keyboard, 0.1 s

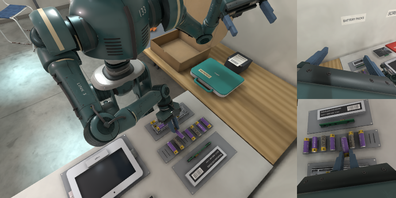R 133 665 319, 37 82 -43, -75 0 -66, 17. L 340 246 483, 27 32 -91, -94 28 -19, 110. Base. Camera 722, 1 80 60, 100 -1 0

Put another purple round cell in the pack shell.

R> w2 q4 x17
